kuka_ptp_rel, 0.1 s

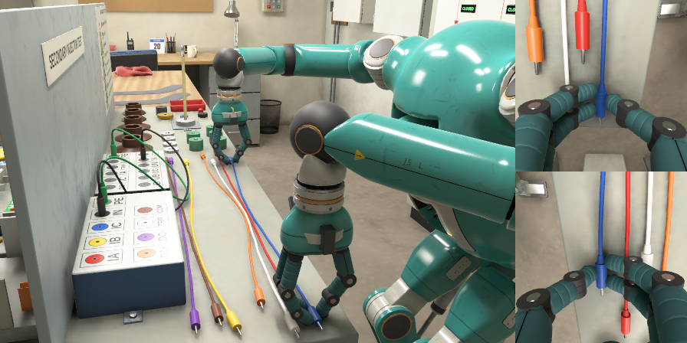R joints 76 80 -42 113 88 -94 50, 470 -299 817, -2 1 -100, 100 0 -2, 7, tips 0 -12 145, 12 12 147, -12 12 146. L joints 68 80 -33 110 86 -97 44, 475 331 817, -1 0 -100, -100 1 1, 7, tips 0 13 146, 12 -11 146, -12 -12 147. Torso joints 364. Base. Camera 667 805 1189, -22 -91 -34, -97 23 1

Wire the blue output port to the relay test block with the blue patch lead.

R: PTP_REL {A1 0.26, A2 0.14, A3 0.18, A4 0.06, A5 0.33, A6 -0.30, A7 0.05}
R: GRIP(0.0)
L: PTP_REL {A1 0.25, A2 0.14, A3 0.17, A4 0.08, A5 0.31, A6 -0.32, A7 0.08}
L: GRIP(0.0)
